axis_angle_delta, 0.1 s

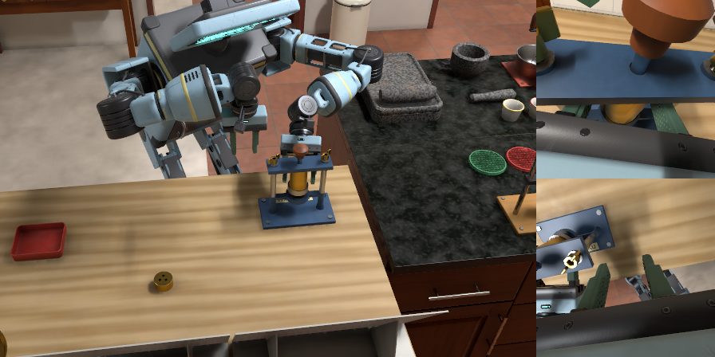R 484 -134 244, 0 -1 -100, -48 -88 1, 44. L 570 -13 138, 67 -56 -49, -65 -76 -1, 66. Base. Camera 1491 -806 1240, -59 44 -67, 59 81 2

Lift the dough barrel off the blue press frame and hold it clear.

left position: 0.0 0.0 0.0; gripper: 2.6
base: 0.0 0.0 0.0
